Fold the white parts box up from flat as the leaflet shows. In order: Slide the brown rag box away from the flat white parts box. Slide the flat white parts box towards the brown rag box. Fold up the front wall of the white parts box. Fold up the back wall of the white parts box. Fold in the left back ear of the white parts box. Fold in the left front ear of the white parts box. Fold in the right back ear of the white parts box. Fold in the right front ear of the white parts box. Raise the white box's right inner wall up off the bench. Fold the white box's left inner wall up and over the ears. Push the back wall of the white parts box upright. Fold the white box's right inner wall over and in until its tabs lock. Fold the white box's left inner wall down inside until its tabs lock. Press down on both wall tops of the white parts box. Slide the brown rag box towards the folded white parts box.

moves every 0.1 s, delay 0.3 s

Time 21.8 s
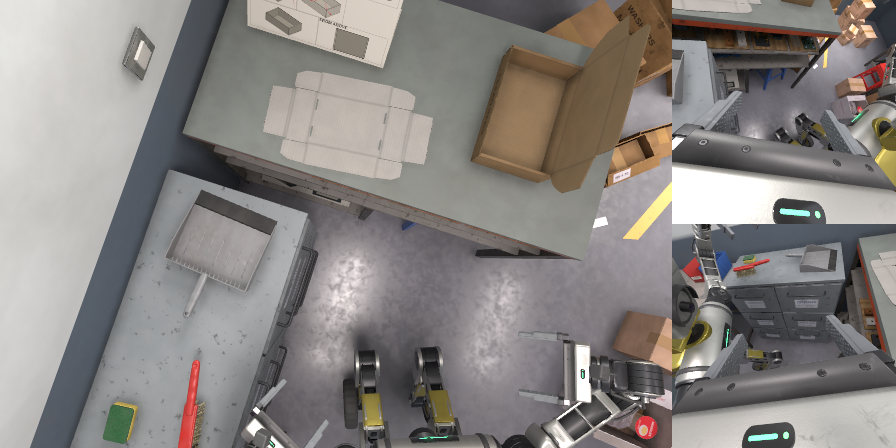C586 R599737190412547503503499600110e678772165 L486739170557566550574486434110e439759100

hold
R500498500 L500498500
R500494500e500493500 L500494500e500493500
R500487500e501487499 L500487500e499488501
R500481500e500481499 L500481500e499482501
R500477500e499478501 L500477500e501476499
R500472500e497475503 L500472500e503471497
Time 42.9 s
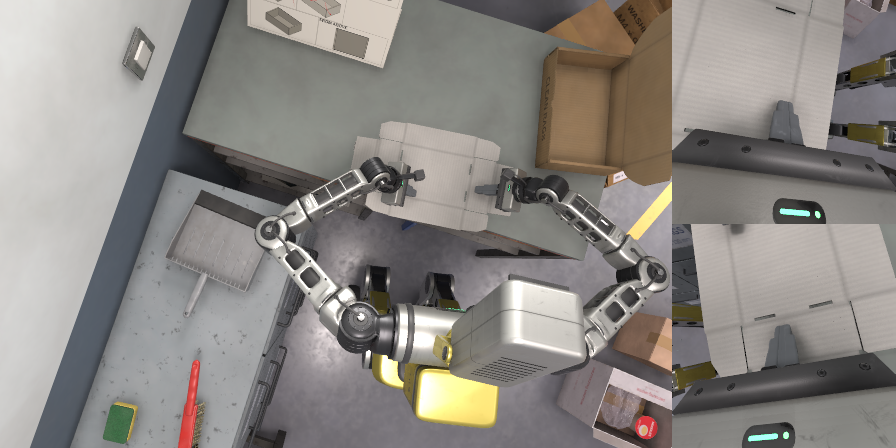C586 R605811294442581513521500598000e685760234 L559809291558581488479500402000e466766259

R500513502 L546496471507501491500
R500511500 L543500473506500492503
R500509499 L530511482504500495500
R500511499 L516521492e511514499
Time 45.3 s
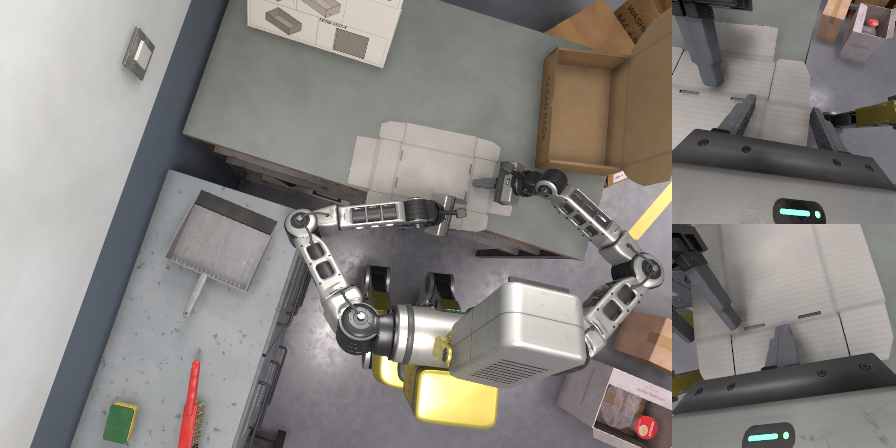C586 R603812299438577514521499598000e683762237 L593812275572569499480519404076e482778265

L502483514
L503482517
R499518493 L503482519
R499518495 L504484522
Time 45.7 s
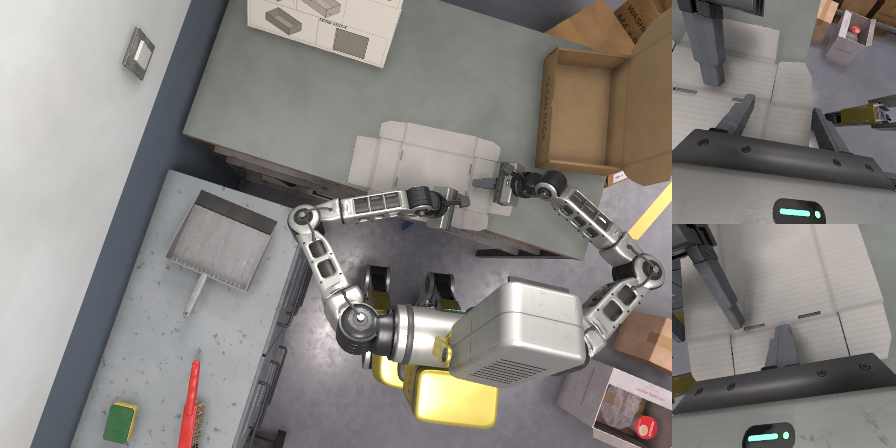C586 R603812299439577516522497597000e683762236 L593809275569571488478505403078e485776267

R499518496 L504488523502499499491
R500518497 L505491524
R500518498 L504496524501498500486
L504500523
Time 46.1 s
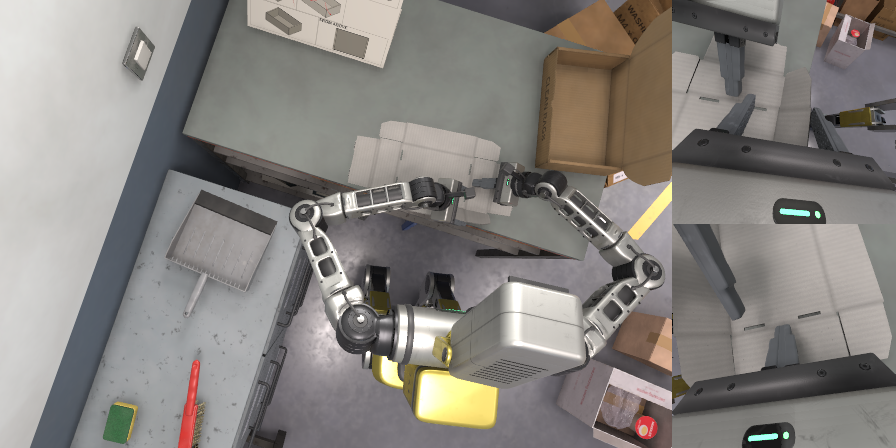C586 R603812299439577516522497597000e683762236 L594801280570571488478505402077e486772270

R500518499 L504503522501499500491
L504507521
L504509519
L503511517
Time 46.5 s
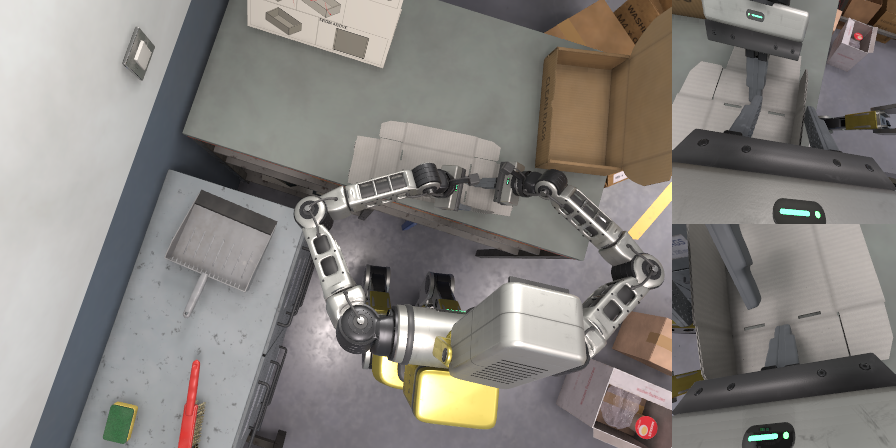C586 R603812299438577515522498598000e683762237 L596798288570570489479506402059e490771272

L502509515
L500501518499500500500
L500494526498499501528
L504498540497499502500
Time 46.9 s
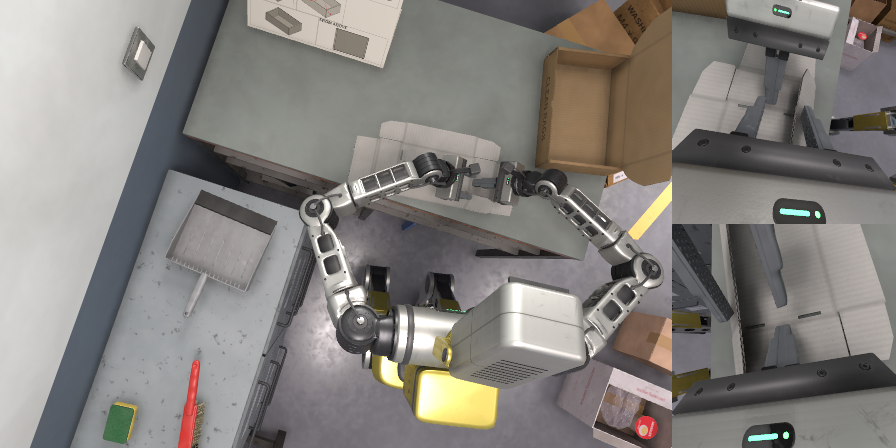C586 R603812299438577514521499598000e683762237 L597801295570570490479506402050e493771273

L509506548496500502540
L512509547495500501530
L512510541495500501500
L509515532497499501500
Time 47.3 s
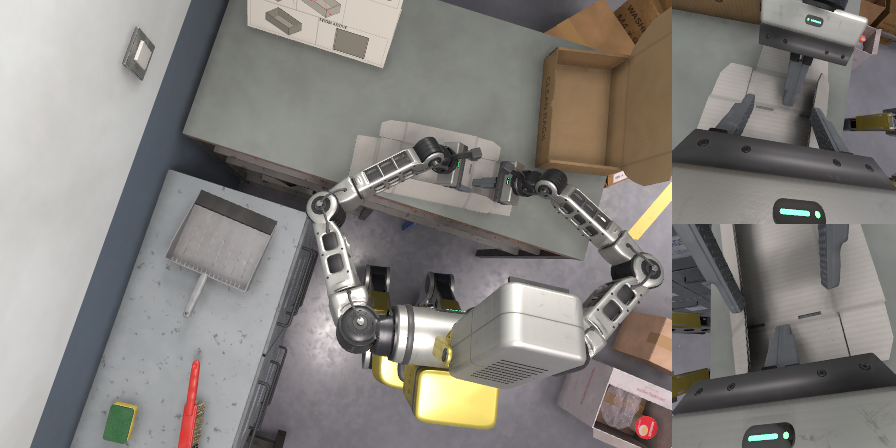C586 R603812299438577515521499598000e683762237 L598800305569571487479502402079e499769276

L505522518
L502523508499500500500
L501516504
L501508502
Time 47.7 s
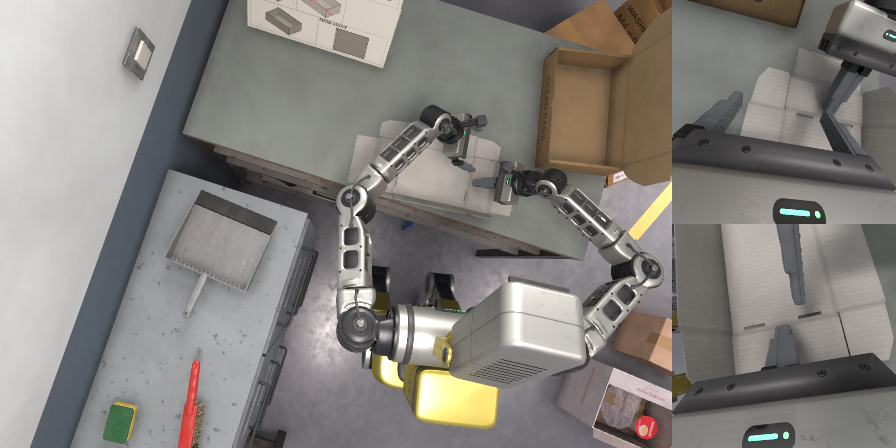C586 R603812299438577514521499598000e683762237 L603804322569571482479496402109e517766279

hold
hold
hold
hold
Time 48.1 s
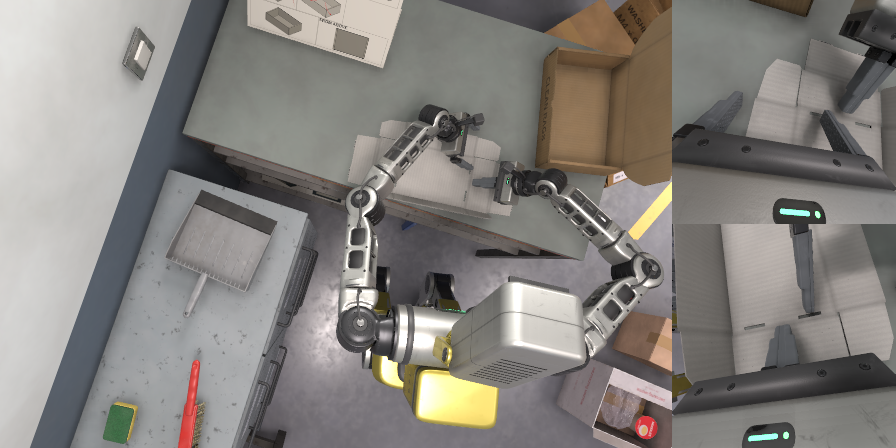C586 R603812299438577514521499598000e683762237 L603811324569570482479495402109e521767278

hold
L500502501
hold
hold
L500502502
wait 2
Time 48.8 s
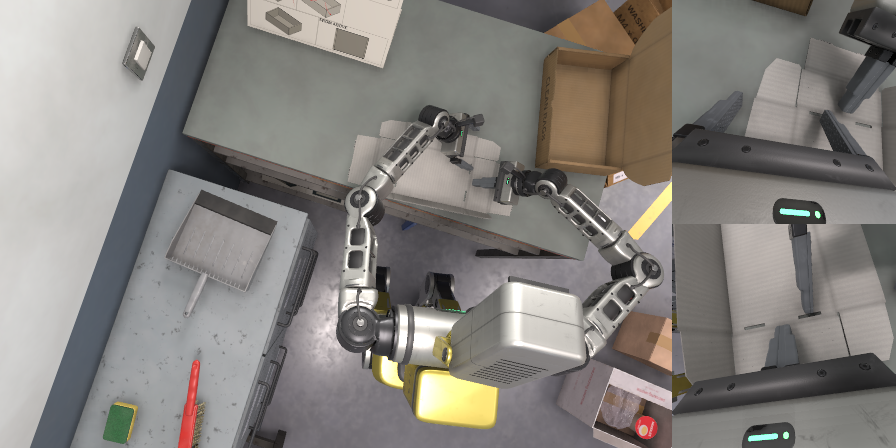C586 R603812299438577514521499598000e683762237 L603811324569570482479495402109e521768278

L500503497
R500518499 L499504491500501500500
R501518502 L497504487
R502518506 L497503486
R502518507 L498499490
L500496490
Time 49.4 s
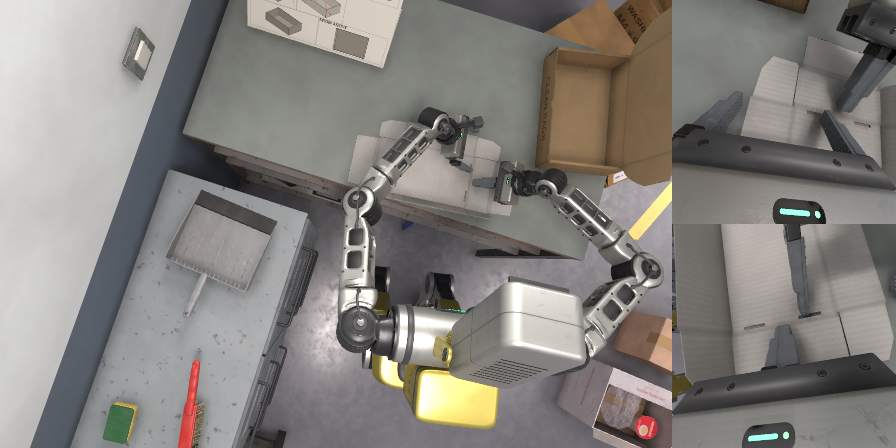C586 R603812299438577514521499598000e683762237 L603811322569570482479495402109e518769277

L501495490
L501496490
L501497490
L502497489
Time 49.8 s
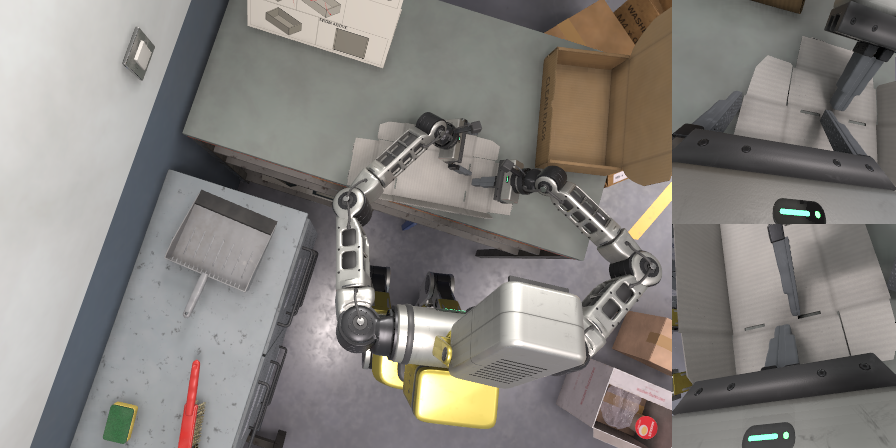C586 R603812300438577511520501598000e682762238 L602810320569571485481498402110e513770277

L501497489
L501499490
R503518504 L503507496
R503518501 L504514503
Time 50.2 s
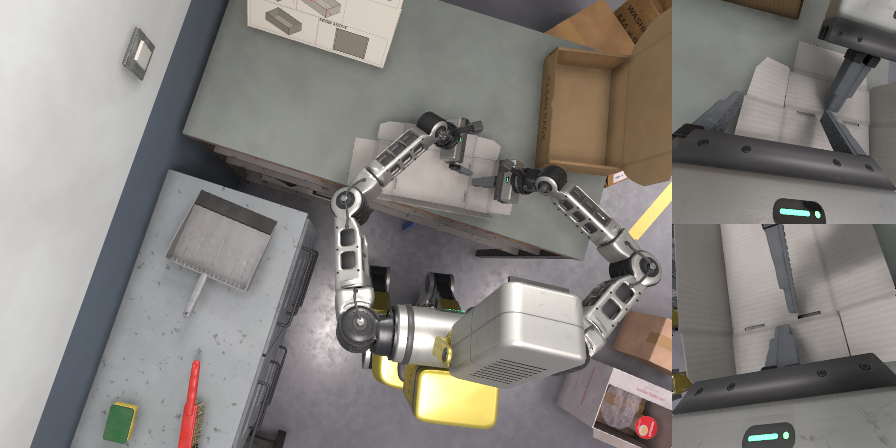C586 R603812300438577511520502598000e682762238 L601807319569571486481499402110e512769278

R502518499 L505516507
R502518498 L506513509
L503508506
L500504499
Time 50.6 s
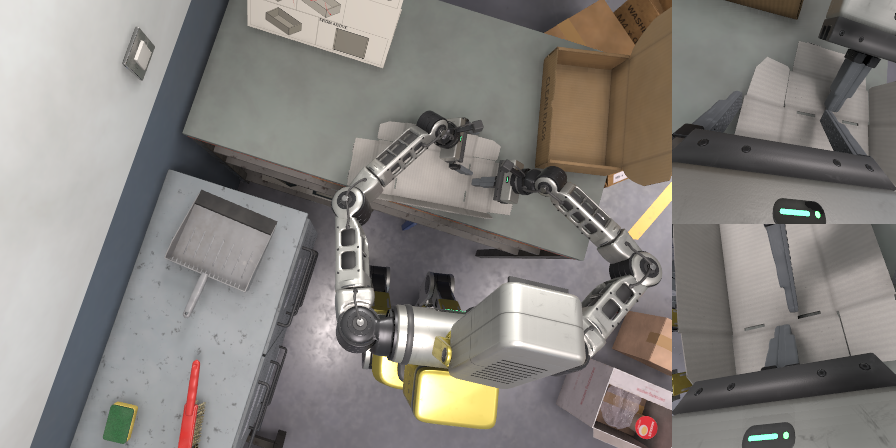C586 R603812300438577512520500598000e682762238 L602808320569571484480497402110e514769278

R503518501 L498502493
R503518504 L497501490
R504518505 L498498492
L499495492
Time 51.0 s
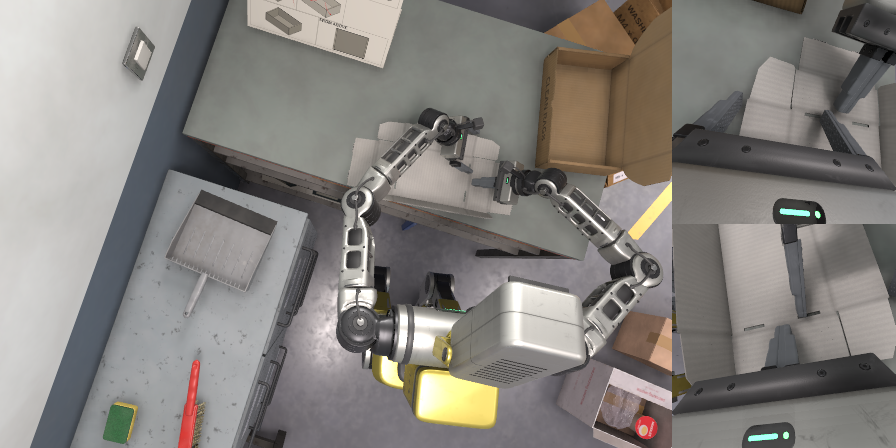C586 R603812300438577514521499598000e683762237 L603811321569570482479495402109e518769277

L499492492
L499490491
R504518504 L499490489
L498489487
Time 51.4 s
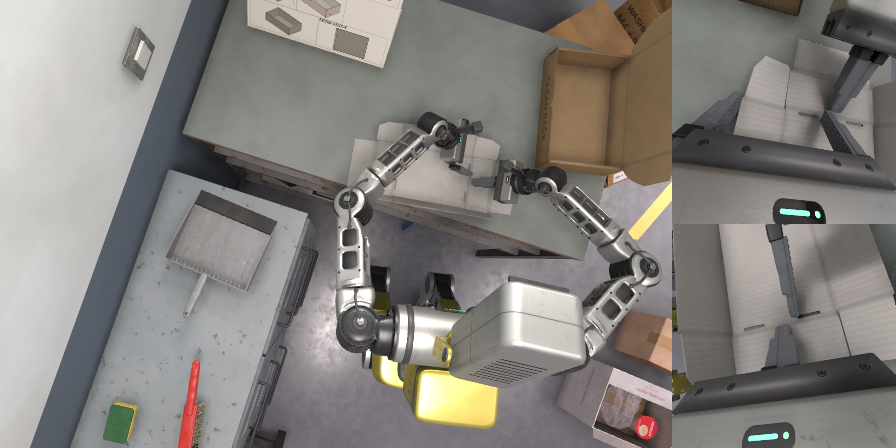C586 R603812300437577512520501598000e682762238 L602809319569570484480497402110e513769277

R504518502 L497489484
R503518501 L497490482498502501488
R503518500 L496493482
R503518499 L496497482498501501484
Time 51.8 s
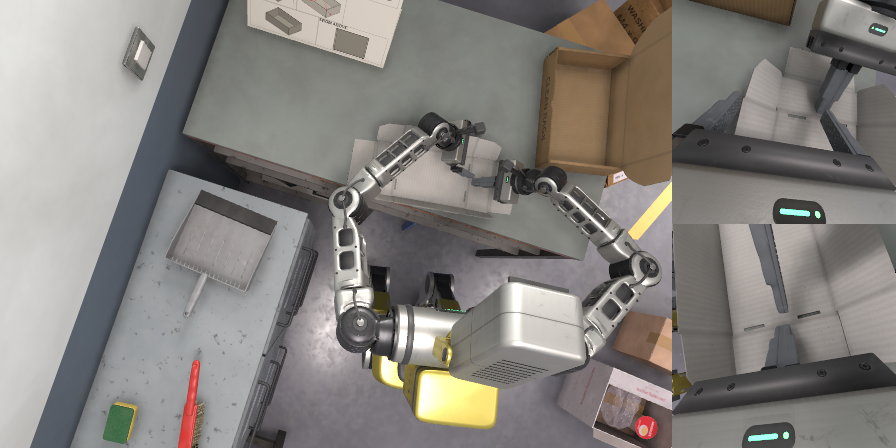C586 R603812300438577512520501598000e682762238 L602803316569570484480497402110e510768278

L497500484
R502518498 L497503485498501501487
L497507486
L497510487499500500500
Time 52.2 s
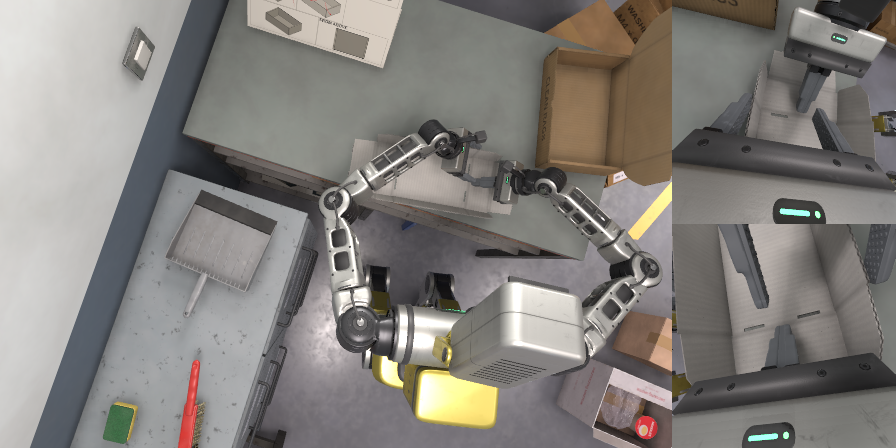C586 R603812300438577513521500598000e682762237 L600799309569571483479497402083e504767277

L497512488
L497511491
L495500499
L491487508499499502493
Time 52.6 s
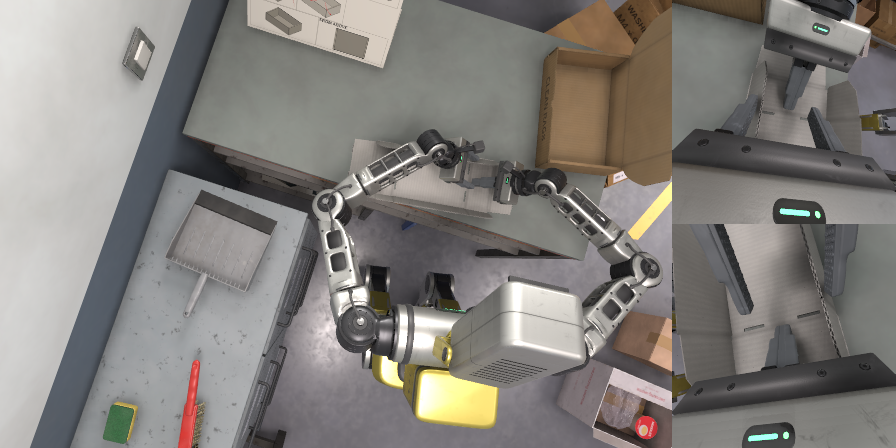C586 R603812300438577514521499598000e683762237 L599800303569570483479496402071e500769276

L483477518500497502500
L475475526500497502487
L468484533501496502500
L464495536501496502486
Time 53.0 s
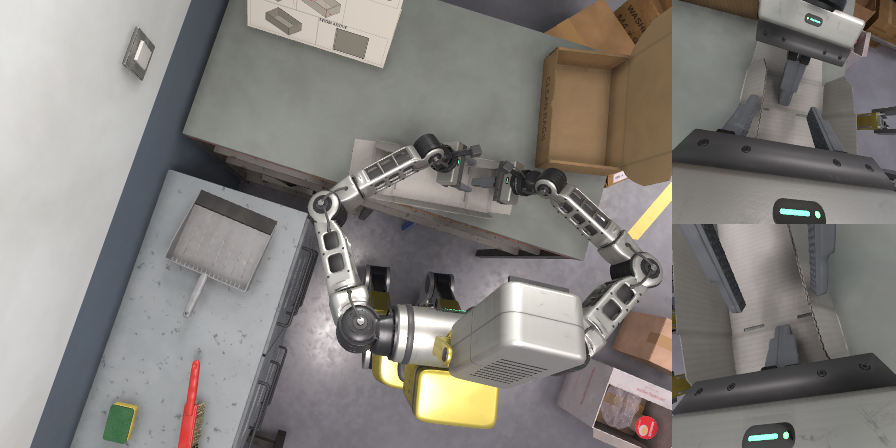C586 R603812300438577514521499598000e683762237 L597799302568571483479496402064e497769276

L462501537501497502500
L462502537501497502487
L461503537501496502500
L461503536501496502486
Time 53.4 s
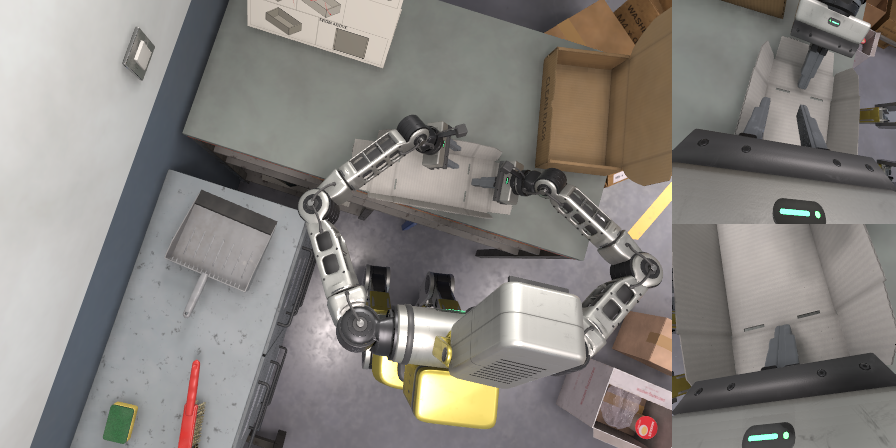C586 R603812300438577514521499598000e683762237 L583792315567573488485497401037e492763276

L462502537501496502500
L462503537501496502490
L464509534501497502500
L467516531501497501500
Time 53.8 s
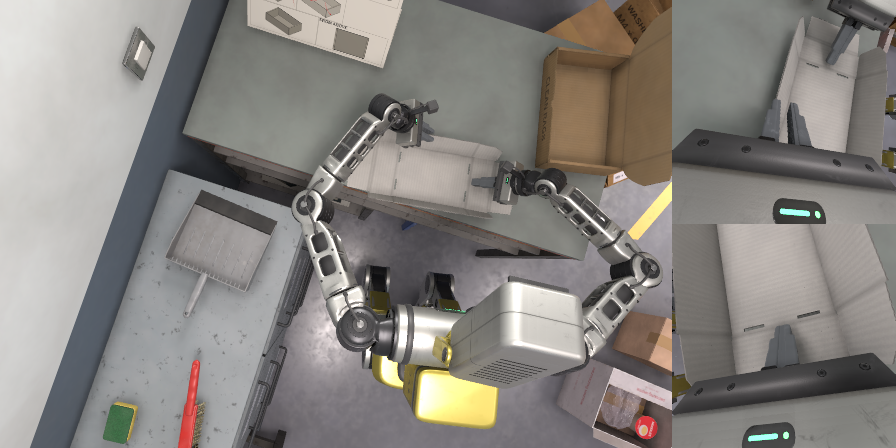C586 R603812300438577514521499598000e683762237 L566792330566575492490498400010e489760276

L478527521
L489534510500499501500
L497529503
L500518502
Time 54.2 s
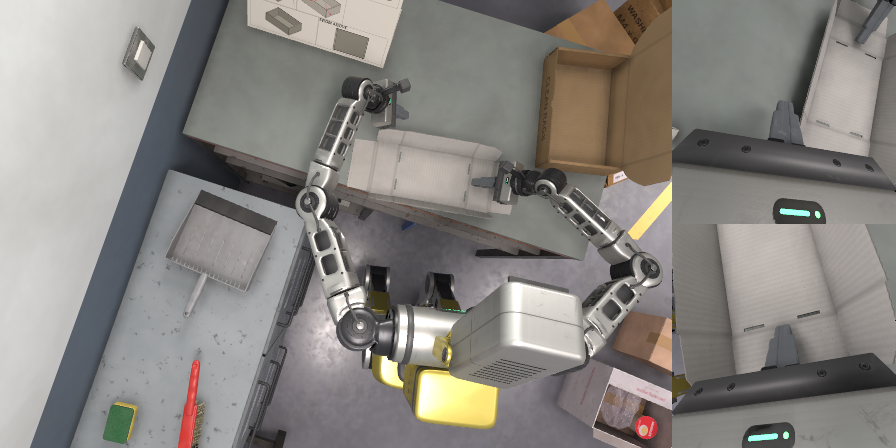C586 R603812300438577514521499598000e683762237 L550795344565576497495500400000e493757278

L500508502
hold
hold
L496504492500502500500
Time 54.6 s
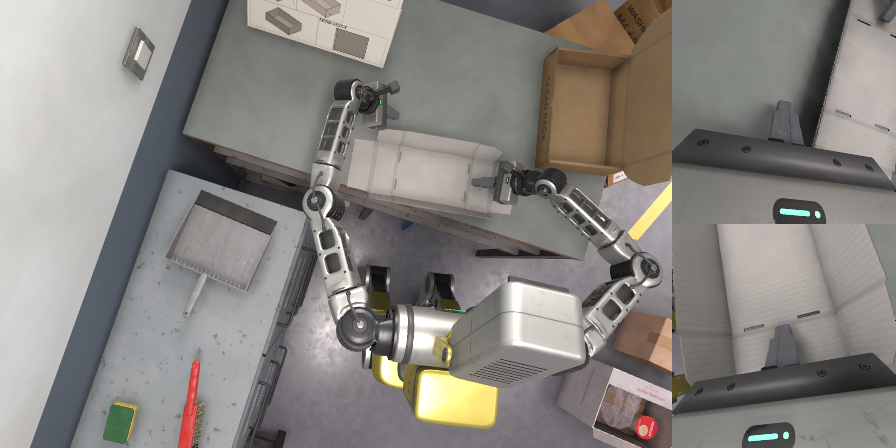C586 R603812300438577514521499598000e683762237 L547806346564576497496500400000e496760278

L492507483500504500500
L489507476500504500500
L489505473500505500500
L492498472499505500500
